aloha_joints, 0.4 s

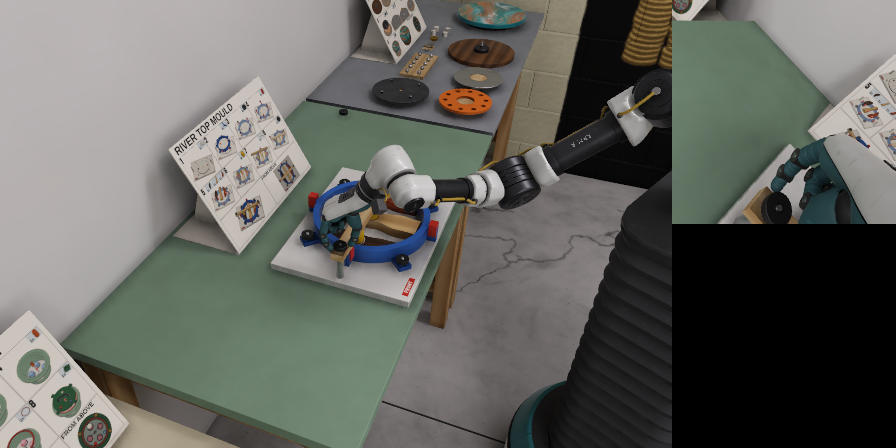R joints 34 35 75 7 -81 38, 540 -558 117, 0 0 -100, 65 -76 0, 17, tips 6 25 124, 24 68 126, 6 44 70, -10 42 62, -22 41 56. Torso joints 371. Base. Camera 1229 200 970, -53 -59 -61, -74 67 -1
[0.598, 0.606, 1.311, 0.127, -1.419, 0.667, 0.18, 0.006, 0.025, 0.124, 0.024, 0.068, 0.126, 0.006, 0.044, 0.070, -0.010, 0.042, 0.062, -0.022, 0.041, 0.056, 0.371, 0.000, 0.000, 0.000]

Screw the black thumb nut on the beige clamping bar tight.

[0.598, 0.606, 1.311, 0.127, -1.419, 0.667, 0.00, 0.007, 0.042, 0.123, 0.026, 0.051, 0.123, 0.006, 0.044, 0.069, -0.010, 0.042, 0.062, -0.022, 0.041, 0.056, 0.371, 0.000, 0.000, 0.000]
